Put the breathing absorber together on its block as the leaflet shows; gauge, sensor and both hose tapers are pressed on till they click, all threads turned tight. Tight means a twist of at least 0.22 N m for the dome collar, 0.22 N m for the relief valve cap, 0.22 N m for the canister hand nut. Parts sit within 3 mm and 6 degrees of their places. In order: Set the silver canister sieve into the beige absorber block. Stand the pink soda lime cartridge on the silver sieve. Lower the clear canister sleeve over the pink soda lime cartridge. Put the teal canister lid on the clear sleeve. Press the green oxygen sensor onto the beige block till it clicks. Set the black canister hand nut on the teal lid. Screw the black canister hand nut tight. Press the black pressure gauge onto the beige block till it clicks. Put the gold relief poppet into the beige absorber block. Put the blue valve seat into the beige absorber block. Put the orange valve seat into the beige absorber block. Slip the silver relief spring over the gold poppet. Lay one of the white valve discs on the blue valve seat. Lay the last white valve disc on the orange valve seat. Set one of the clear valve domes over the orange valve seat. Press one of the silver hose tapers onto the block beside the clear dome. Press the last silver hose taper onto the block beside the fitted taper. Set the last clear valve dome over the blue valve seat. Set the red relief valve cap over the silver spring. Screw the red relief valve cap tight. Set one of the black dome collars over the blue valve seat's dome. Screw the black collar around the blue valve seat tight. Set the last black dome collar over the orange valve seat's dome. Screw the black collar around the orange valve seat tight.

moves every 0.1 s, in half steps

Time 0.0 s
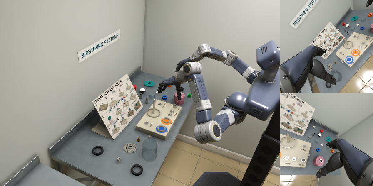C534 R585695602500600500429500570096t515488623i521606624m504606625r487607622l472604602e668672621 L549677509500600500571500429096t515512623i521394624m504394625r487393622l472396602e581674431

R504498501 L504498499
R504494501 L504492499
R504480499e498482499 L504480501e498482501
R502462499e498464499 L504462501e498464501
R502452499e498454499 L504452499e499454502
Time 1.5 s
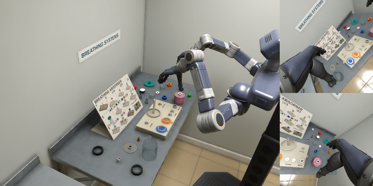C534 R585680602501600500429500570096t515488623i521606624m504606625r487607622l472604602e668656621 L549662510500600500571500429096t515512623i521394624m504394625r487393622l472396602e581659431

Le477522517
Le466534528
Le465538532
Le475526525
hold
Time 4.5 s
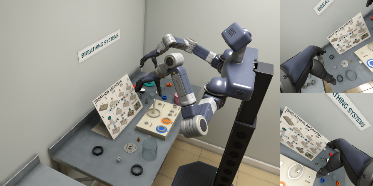C534 R523680591501600500410500544096t515488623i521606624m504606625r487607622l472604602e596656635 L518662492500600500589500455096t515512623i521394624m504394625r487393622l472396602e565666432

hold
hold
Li499500500m500507500r500502500
Li497500500m500533494r500520501l501508504
Li495500500m501555473r501552487l503537506
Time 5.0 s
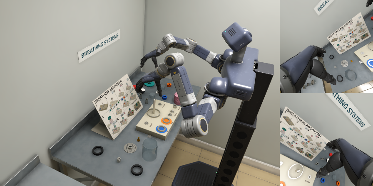C534 R523680591501600500410500544096t515488623i521606624m504606625r487607622l472604602e596656635 L518662492500600500589500455092t515512623i519394624m504416623r488406623l472401605e565666432

Li495500500m502551457r502562457l507561486
Lm502528461r502542447l506553460
Lr502514461l505527456
Lm500503491r501501487l501504474
Lm500501494r500500498l500500491
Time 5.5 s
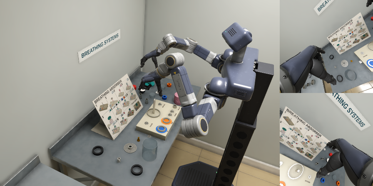C534 R524680591500600500410500544096t515488623i521606624m504606625r487607622l472604602e596656635 L519662492500600500589500455072t515512623i515395624m506457578r490460569l479461564e565666432

Lm500500496r500500498
Lr500499497l500500498
Lr500500498l500500498
Lr500500498
Ll500500498
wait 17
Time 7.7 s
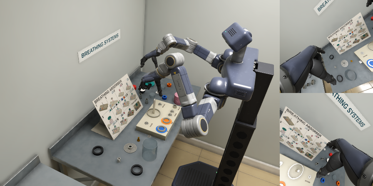C534 R524680591500600500410500544096t515488623i521606624m504606625r487607622l472604602e596656635 L519662492500600500589500455072t515512623i515395624m506457575r490460566l478461560e565666432

L499516504502502499500t500494502i500512502e510508492
L493536504504504499500t500488502i500517502e520516487
L486560505507506498500t500489501i500516501e516542488
L480580507509508496500t500489500i500511500e507568496
L475596508510508494500t500491499i500511500e503586503
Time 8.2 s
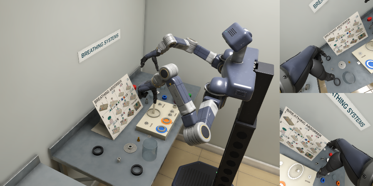C534 R524680591500600500410500544096t515488623i521606624m504606625r487607622l472604602e596656635 L515675493503600505587500451050t515499625i515413626m506457575r490460566l478461560e568675429

L475600510510508494500t500490500i500511500e506586508
L475600510512510493500t500489500i500510500e509584513
L477600510512510495500t500489500i500505500
L477600510512510495500t500490500i500503500
L475600510510508494500t500491499i501513498m500500499r500500499l500500499
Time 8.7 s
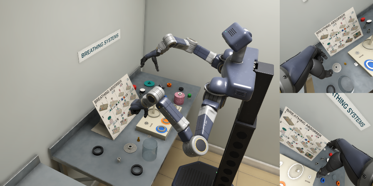C534 R524680591500600500410500544096t515488623i521606624m504606625r487607622l472604602e596656635 L508703496511598515583500444028t515484625i515425626m506457575r490460566l478461560e571698433

L473600509510508492500t499500500i500501500m500500499r500500501
L473600509510510492500t500494499i500506499r499500500
L475602510510510494500t500501500i499494500m500500501r500500501l501500500
L475600510510510494500
L475600508510508492500i500495501e499534529
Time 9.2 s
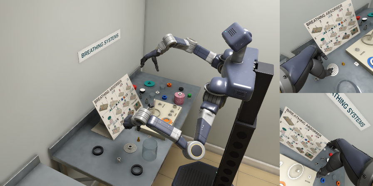C534 R524680591500600500410500544096t515488623i521606624m504606625r487607622l472604602e596656635 L499733499521595524576500435023t515480624i515427625m506457575r490460566l479461559e574715442

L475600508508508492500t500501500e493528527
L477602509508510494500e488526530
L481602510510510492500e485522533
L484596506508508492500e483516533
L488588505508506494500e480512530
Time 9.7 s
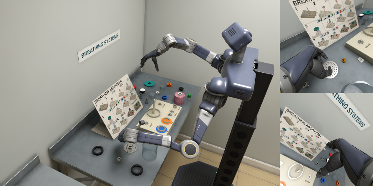C534 R523680591500600500410500544096t515488623i521606624m504606625r487607622l472604602e596656635 L494761501531590530571499429024t515480624i515426626m506457575r490460566l479461559e571721450

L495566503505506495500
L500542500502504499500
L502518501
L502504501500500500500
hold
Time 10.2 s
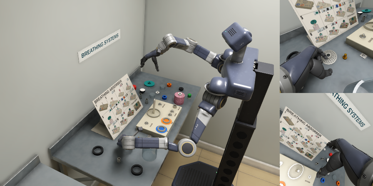C534 R524680591500600500410500544096t515488623i521606624m504606625r487607622l472604602e596656635 L493770502533589531569500427024t515480624i515426626m506457575r490460566l479461559e568722453

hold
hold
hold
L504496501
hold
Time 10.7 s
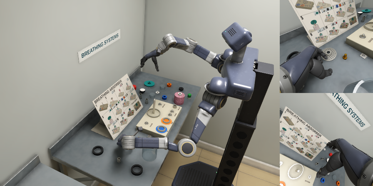C534 R524680591500600500410500544096t515488623i521606624m504606625r487607622l472604602e596656635 L493769501533589531569500427024t515480624i515426626m506457575r490460566l479461559e568722453

L504496501
hold
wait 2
L497484512
L491474529
L478478554
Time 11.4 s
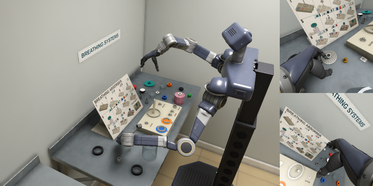C534 R524680591500600500410500544096t515488623i521606624m504606625r487607622l472604602e596656635 L491766506533589531569500427024t515480624i515426626m506457575r490460566l479461559e567722454

L469490571
L476508560
L487518536
L496514515
hold
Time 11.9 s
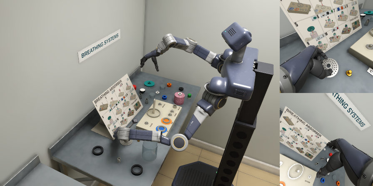C534 R523680591500600500410500544096t515488623i521606624m504606625r487607622l472604602e596656635 L486768517534589531569499427024t515480624i515426626m506457575r490460566l479461559e560720460

hold
hold
L501510502
L501522502t500496500i500505499
L502526501t500495500i500506499
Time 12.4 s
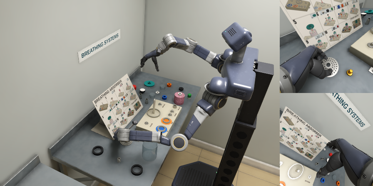C534 R524680591500600500410500544096t515488623i521606624m504606625r487607622l472604602e596656635 L486771517533589531569500427023t515480624i515427626m506457575r490460566l479461559e560721461

L504522501
L504514501t500496500i500503500
Li500503500
Lt500497500
Lt500497500i500503500
Lt500496500i500503500
Li500503500
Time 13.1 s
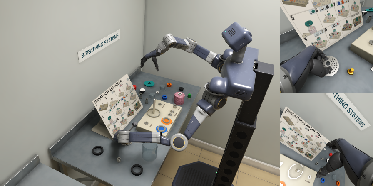C534 R524680591500600500410500544096t515488623i521606624m504606625r487607622l472604602e596656635 L486774516533589531569500427012t515472624i516434625m506457575r490460566l479461559e560722462

Lt500497499m500500499r500500499
Lt501491497i501509497m500500497r500500497l500499498
L504494501t501485495i502515495l500500497
L503480503t501485496i502515495m500500497r500500497e496492491
L505462505t501484496m500500497r500500497l501500498e495488486
L508438518m500500497r500500497l501499498e497488487
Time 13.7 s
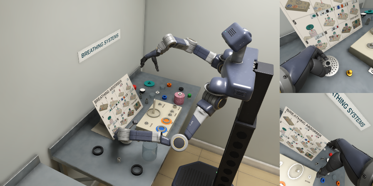C534 R523680591500600500410500544096t515488623i521606624m504606625r487607622l472604602e596656635 L486769517533589531569500427010t515471624i516435625m506457570r490460562l479461556e560721460

L516420535m500500497r500500497l501499498e497488489
L524418558m500500497r500500497l500500498e493488494
L530424576e487488501
L533432587m500500497r500499497l500500498e483490510
L537438590e479490515
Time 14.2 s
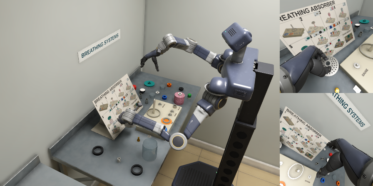C534 R524680591500600500410500544096t515488623i521606624m504606625r487607622l472604602e596656635 L492751533533589531569500427010t515471624i516435625m506457566r490460559l479460553e558718459

L545442590m500500497l500499498e481490516
L552442586e481490516
L559444582m500499498r499499499l500499499e481490516
L567444577e481490518
L575444571e481490518
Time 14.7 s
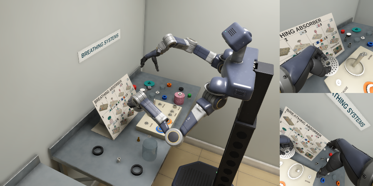C534 R524680591500600500410500544096t515488623i521606624m504606625r487607622l472604602e596656635 L506735556533589531569500427010t515471624i516435625m506456563r490458556l478459551e553715463

L580446566m500499500r500498499l500499499e479488517
L583450563e478488521
L586456559e478488527
L581470554e482492530
L570488549e486500529
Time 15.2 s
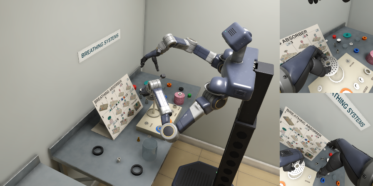C534 R524680591500600500410500544096t515488623i521606624m504606625r487607622l472604602e596656635 L530723574533589531569500427011t515471624i516435625m506455563r490457556l478458550e548712469

L546510530e497510520
L521524514e509516506
L507518504e508510500
hold
hold
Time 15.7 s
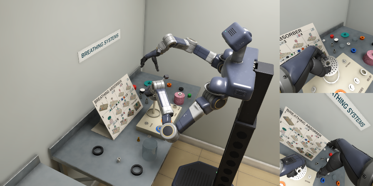C534 R524680591500600500410500544096t515488623i521606624m504606625r487607622l472604602e596656635 L534727577533589531569500427011t515471624i516435625m506455563r490457556l478458550e548715472

hold
L502506499
L502514499
L502516499
L502516499
L502516501
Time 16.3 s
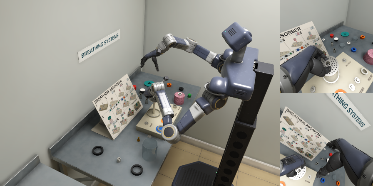C534 R524680591500600500410500544096t515488623i521606624m504606625r487607622l472604602e596656635 L534731577533589531569500427011t515471624i516435625m506455563r490457556l478458550e550717471

L502516501
L502524501
L502534499
L502548499
L502560501e524524496
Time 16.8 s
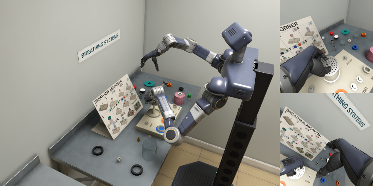C534 R524680591500600500410500544096t515488623i521606624m504606625r487607622l472604602e596656635 L534738577533589531569500427011t515471624i516435625m506455563r490457556l478458550e555721470

L502566501e526524494
L502566501e528526497
L502562499e527524499
L502556501e523520500
L502546501e518516501
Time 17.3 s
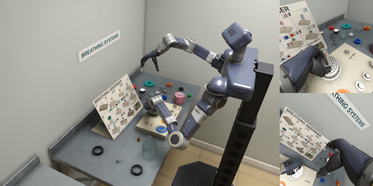C534 R524680591500600500410500544096t515488623i521606624m504606625r487607622l472604602e596656635 L534757577533589531569500427011t515471624i516435625m506455563r490457556l478458550e562728470

L502538499e514512502
L502524499e508506502
L502514501
L502506501
hold
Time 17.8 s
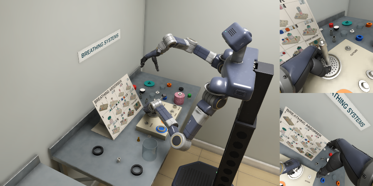C534 R524680591500600500410500544096t515488623i521606624m504606625r487607622l472604602e596656635 L534763577533589531569500427011t515471624i516435625m506455563r490457556l478458550e564730470

hold
Lt501492498i501507498
Lt499500500i500501500
Lt500502500i500499500
Lt500503500i500497500
Lt500504500i500496500
Li500497500
Li500499500
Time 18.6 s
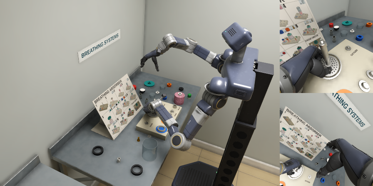C534 R524680591500600500410500544096t515488623i521606624m504606625r487607622l472604602e596656635 L534763577533589531569500427016t516474624i516431625m506455563r490457556l478458550e564730470

Lt499502500i500501500
Lt499502500
Lt499502500
Lt499502500
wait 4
L502500499
hold
hold
hold
Rr500499500
Ri501500500m501500500r500480501l501492504 Lt499501501
Ri502500500m502500500r501448487l503463506
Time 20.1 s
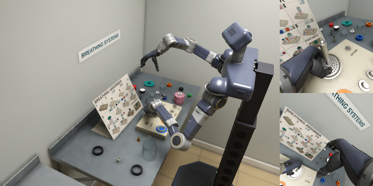C534 R524680591500600500410500544096t515488623i522605624m504606625r487594623l472599605e596656635 L534763577533589531569500427018t515476624i516432625m506455563r490457556l478458550e564730470

Ri502500500r502437457l507439486
Rr502458447l506447460 L504502501
Rr502486461l505473456 Lt499501500
Rr501499487l501496474
Rr500500498l500500491
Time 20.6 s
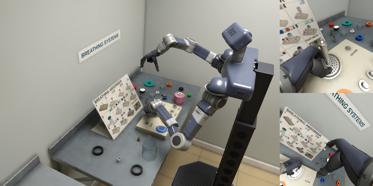C534 R524680591500600500410500544096t515488623i523606624m506606625r490540570l479539564e596656635 L534763577533589531569500427018t515476624i516432625m506455563r490457556l478458550e564730470

R503502503t500504501i501496501m500496500r500500497l500501494 L502500501
R512514509500496500500t500506502i500494502m500497501l500500496 L497488495
R522530520500490500500t500521504i500487503m500489501r500500497 L492472490
R536550536500482500500t500506502i500497501m500498500 L484452481t500502500i500499500m500501504r500501502l500501501
R547566549500478500500t500516502i500494501m500493500r500500498l500500498 L480440474499502502500t500501500i499498500m500502507r500502506l501502505
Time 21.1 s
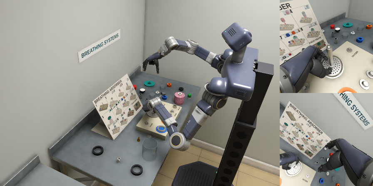C534 R528686596501600501407500538080t515502627i523595627m506598626r490540566l479539560e601661642 L532758575533589531569500427019t515477624i516431625m506455564r490457556l478458551e563728468

R556576556500476500500t500490498i500506498m500503499r500501500l501500500e575564569 L478452457494510509500m500502507r500502504l500502504e475466475
R560580555500474500500l501500500e587566564 L480472443488520513500i500498500m500500506r500503504l501501506e479462468
R563580551498472499500r500500501l500500501e593570555 L482488435487526517500m500500502r500502504e489466464
R564578548498472499500e597572542 L484494434487526519500m500500502l501501504
R569578545500474500500e602570530 L485498432487526519500m500500502l500500502
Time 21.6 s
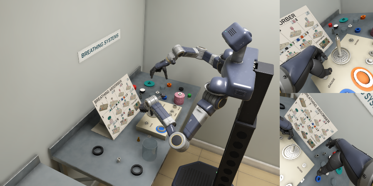C534 R545710611500600500401500511094t515492624i524601625m506601625r490540566l479539560e625680658 L525751557524596516553500415020t515477624i515429625m506457572r490461564l479461559e559719459

R571576543500474500500e612566523 L485500432489526520500r500500502
R574574540500474500500 L485502432489526520500m500499502l500500501
R577572537500474500500 L485502432489524520500r500499501
R580572535500474500500 L485502432491524520500r500499501
R582572534500472500500 L486502434493524519500
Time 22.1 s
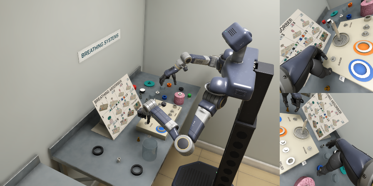C534 R565731622500600500401500487094t515492624i523601625m506601625r490540566l479539560e657698659 L520752538507600503532500405020t515477624i515429625m507456574r490460566l478461560e564715450

R583570530500472500500e614538466 L489502446494520515500
R584566526500474500500e608526460 L494502461497516512500
R582564525501476498500 L497500479498508508500
R576560524501476498500
R559546519500480500500
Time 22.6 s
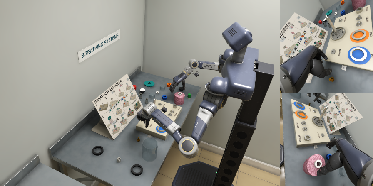C534 R587748629500600500407500464094t515492624i523601625m506601625r490540566l479539560e685706647 L518752531500600500523500403020t515477624i515428625m507456574r490460566l478461560e568714445

R540530512500488500500
R521514506501494498500
hold
hold
hold
